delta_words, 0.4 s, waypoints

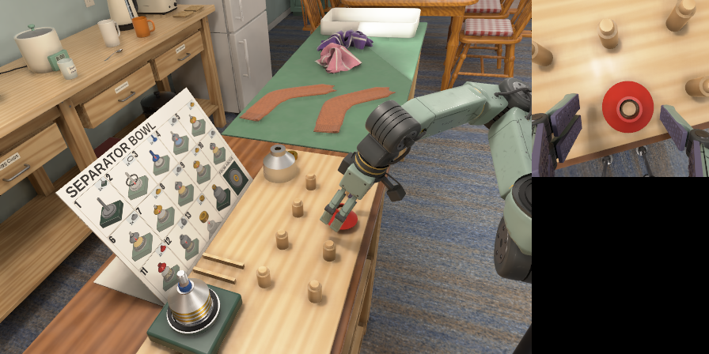R 114 580 622, -29 93 21, 61 1 79, 90. Base. Camera 648, -6 61 79, 100 9 0

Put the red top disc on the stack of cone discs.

R right 3 down 32 away 10 cw 2 tipright 1 B500500500
